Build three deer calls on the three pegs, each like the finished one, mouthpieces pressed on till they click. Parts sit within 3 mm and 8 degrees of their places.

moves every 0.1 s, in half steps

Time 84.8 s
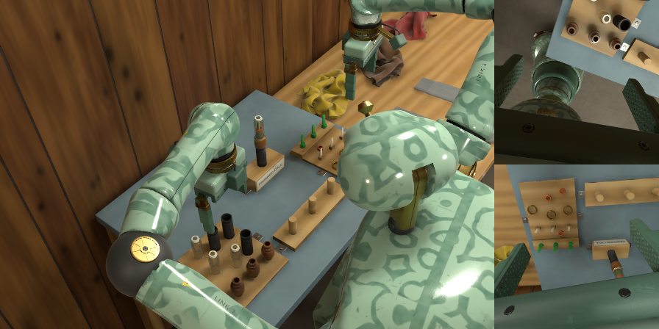C543 R552689511500600501449500414110e613626472 L476702431500600500551500586110e453652362

hold
B500498499
B499493498
R502500501 B498487496
B497481494
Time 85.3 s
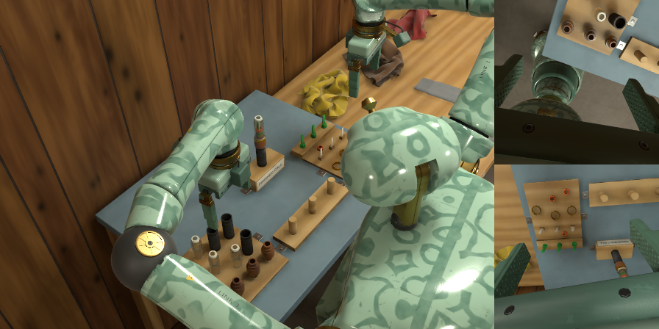C543 R556689513500600501448501414110e615626474 L478703434500600500552499586110e455652365

B496474491
L503498500 B495468489
B495463488
B494459487
B494457486
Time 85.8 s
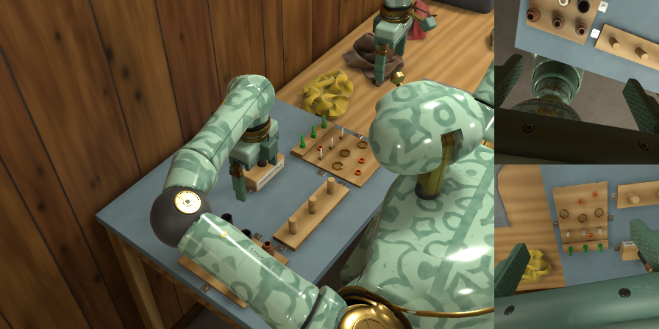C543 R574689528500600500445500417110e630626485 L493702452500600500555500583110e466651383

B494455485
B493453484
B493454485
B493454485
B494458486
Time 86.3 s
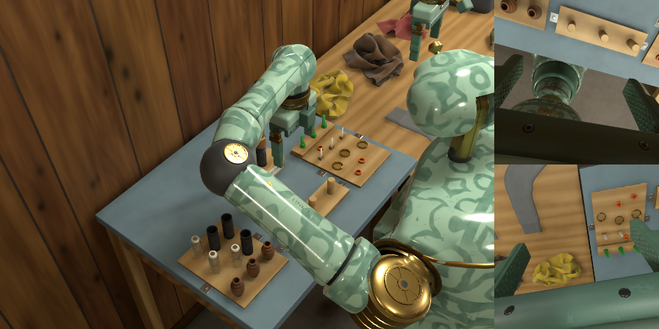C543 R599689546500600500440500420110e652626500 L514702475500600500560500580110e482651406

B494460487
B495464488
B495469490
B496475492
B497481494
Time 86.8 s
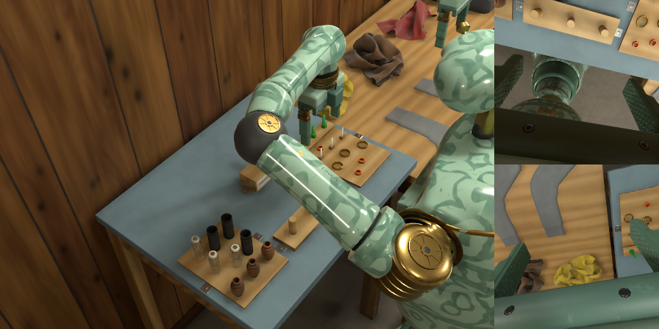C543 R616689558500600500437500422110e669626510 L529702489500600500563500578110e496651423

B499488496
B500495498
hold
hold
hold
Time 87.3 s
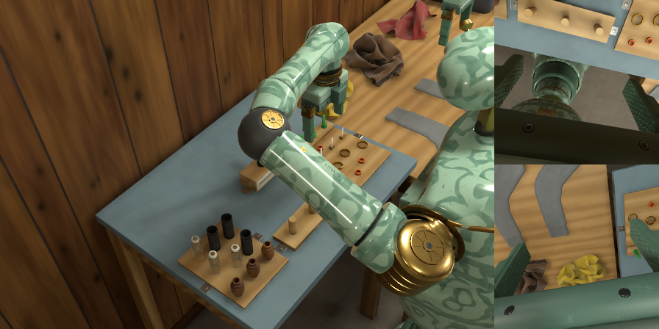C543 R618689559500600501437500422110e672626511 L530702491500600500563500577110e498651427

hold
hold
hold
hold
R500500500
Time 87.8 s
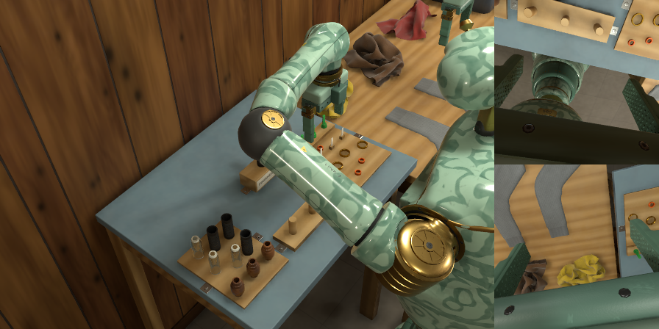C543 R618689559500600501437500422110e672626511 L530702491500600500563500577110e498651426

R500504503502498501500
R500510507502496504500
R499514512505494506500
R498520516507490508500
R496526519508488509500
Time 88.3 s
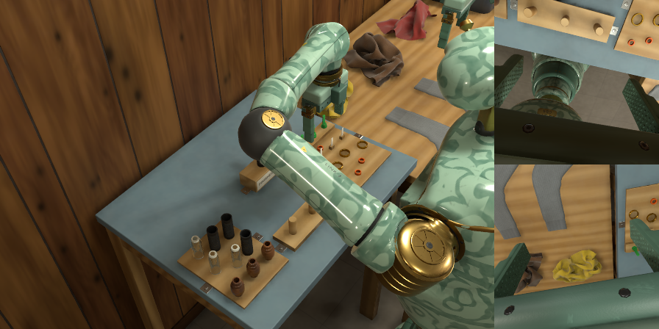C543 R617693562495600504442500419110e675630514 L530702491500600500563500577110e498651426

R489530522512486511500
R482534524512482514500
R476538525515478516500
R464540525518474519500
R451538525522470521500
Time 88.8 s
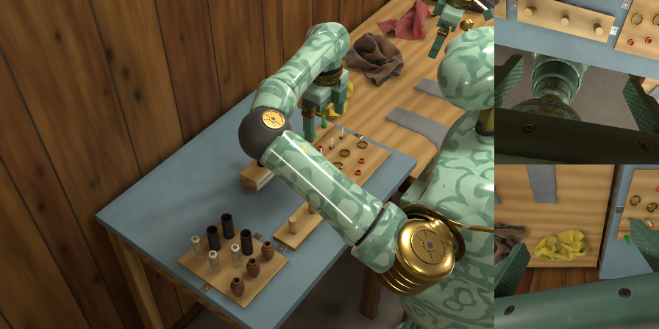C543 R611702569479597515458505409110e682643520 L530702491500600500563500577110e498652426

R433536522525464524500
R417530517530462527500e509582542
R398522509533458532500e502590544
R378508496538452536500e489594547
R364490480543448540500e478590546
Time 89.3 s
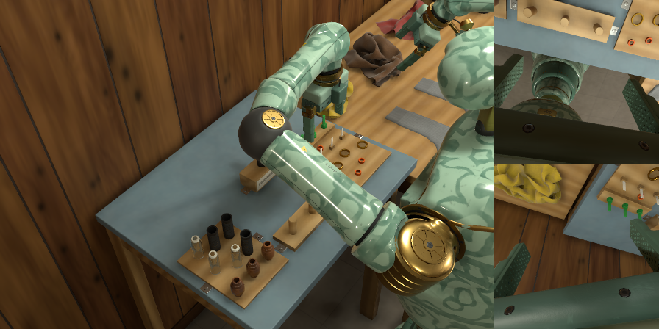C543 R585708572446580527491527404110e683665532 L530702491500600500563500577110e498651426

R351468465547446543500e463592549
R346442452552446547500
R352418441557448553500
R368400436561452556500e444554535
R388384433562456557500e444540531
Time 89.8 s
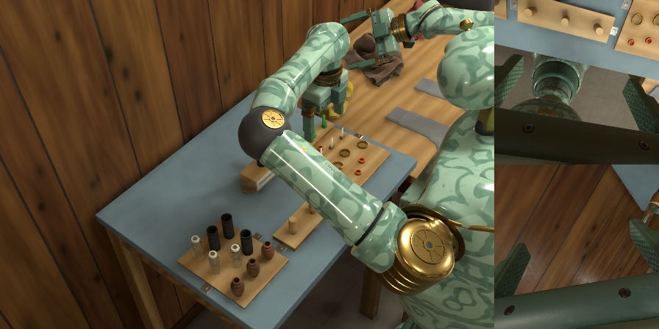C543 R547689559408534522510572432110e670686544 L530702491500600500563500577110e498651426

R409376431564460558500e441528525
R430376430567462558500e449520521
R451382425568464556500e457510517
R469394419569464555500e456502515
R481412408573464550500
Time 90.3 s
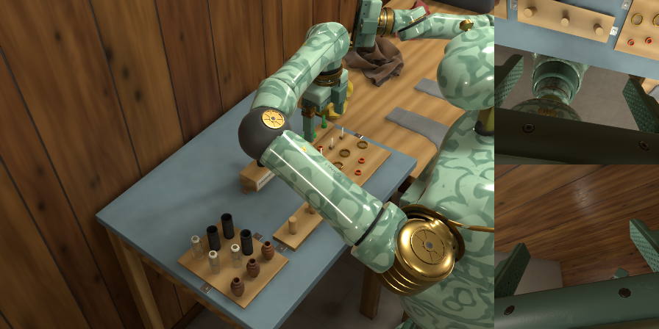C543 R532659539402480492481597487110e656690550 L530702491500600500563500577110e498651426

R493438400575462544500
R501462393578460539500e459492511
R507490388579458535500
R512520388581456526500
R517544400580458520500
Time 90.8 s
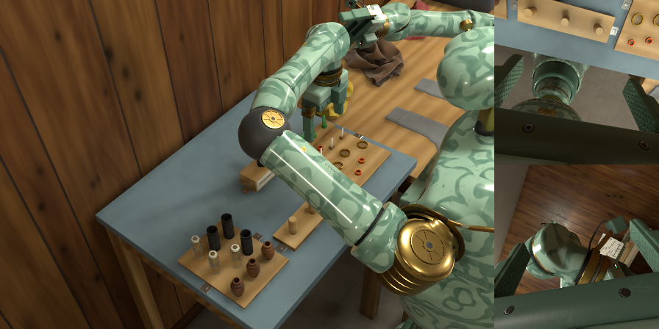C543 R532655511422478441449576540110e645687553 L530702491500600500563500577110e498651427

R519566414580458513500
R521586433580458507500
R522600454580460500500
R522606477576464495500
R524604498574466491500
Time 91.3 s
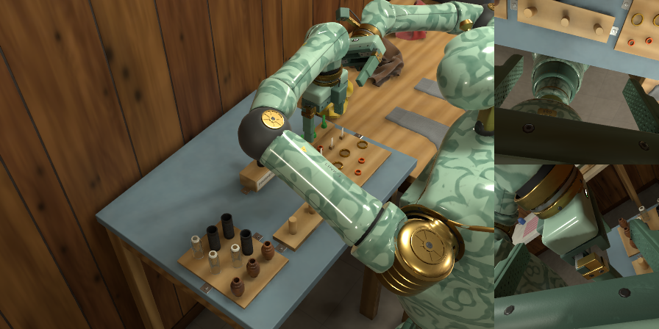C543 R537680498448529419429537559110e636680554 L530702491500600500563500577110e498651427

R524600518572470487500
R524590535570474483500e471470498
R523582550567480481500e468468496
R521568561562484477500e475470496
R524554568558488476500e476466495
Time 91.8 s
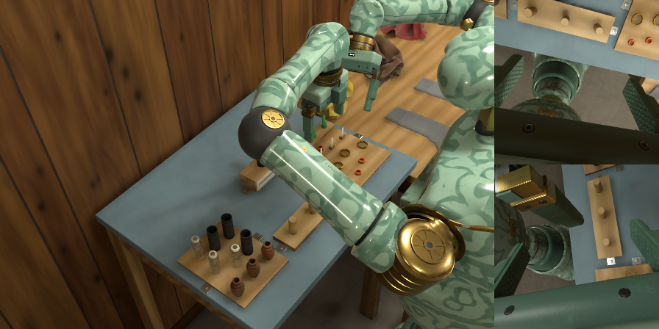C543 R543702509472578444421515560110e629673554 L530702491500600500563500577110e498651426

R521542571554492478500e479468494
R521528568548496479500e480468493
R521518566546498479500e485472494
R520510563540500480500e483472492
R518504556535502484500e488476493
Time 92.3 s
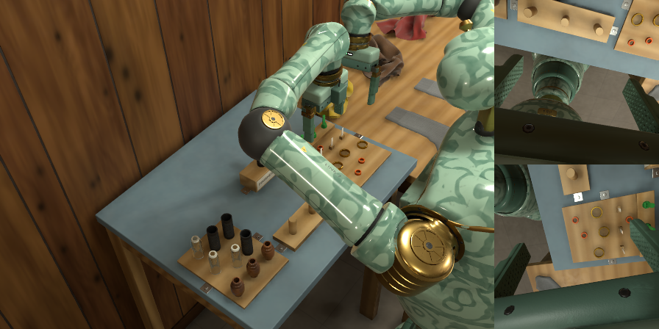C543 R548708527490597479421505562110e624665552 L530702491500600500563500577110e498652426

R514498548530502487500e488478493
R513496540524504488500e491486496
R512494531520504490500e491488496
R509494524516504492500e494486495
R507494518512502494500e495490496
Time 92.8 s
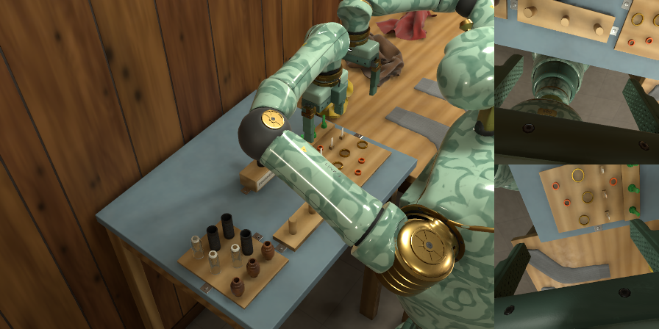C543 R551707536499600498424501565110e622661551 L530702491500600500563500577110e498652427

R503496510
R502498504503500500500
hold
hold
hold
hold
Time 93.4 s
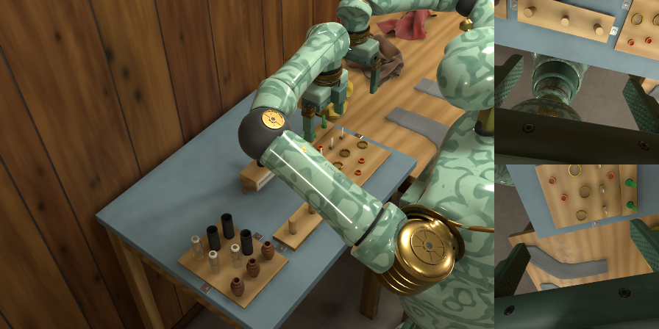C543 R552707537500600500424500565110e622661551 L530702491500600500563500577110e498652426

R505514504500502500500 L487504490500502500500
R510532510500504500460 L471514478500506500460
R516558515500508500460 L452532464500516500460
R518580519500512500460 L438548456500524500460
R520592520500516500460 L432558451500528500467
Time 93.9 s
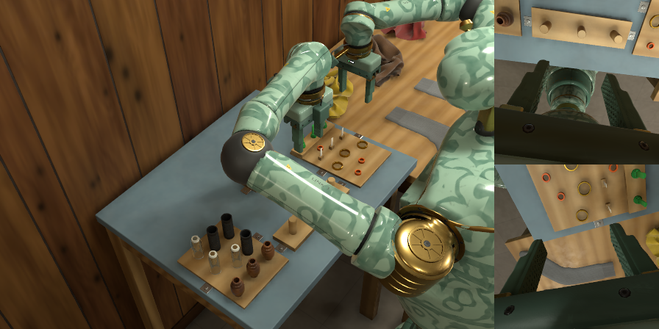C543 R555721541500600500429500570056e626667552 L519710484500600501573499568045e490658419

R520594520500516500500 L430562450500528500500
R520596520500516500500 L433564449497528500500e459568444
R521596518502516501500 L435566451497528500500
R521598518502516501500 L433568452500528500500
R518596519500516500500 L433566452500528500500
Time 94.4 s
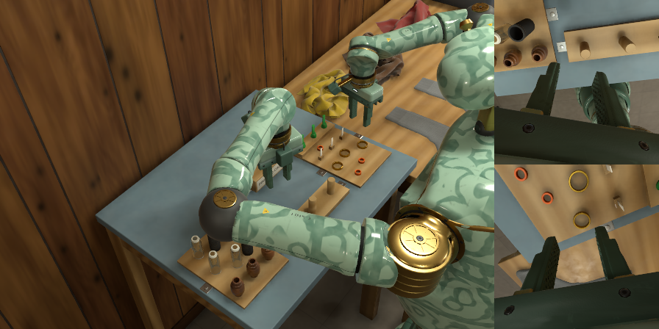C543 R560747547500600500440500580040e631680554 L500728471501600500588499547037e479675403

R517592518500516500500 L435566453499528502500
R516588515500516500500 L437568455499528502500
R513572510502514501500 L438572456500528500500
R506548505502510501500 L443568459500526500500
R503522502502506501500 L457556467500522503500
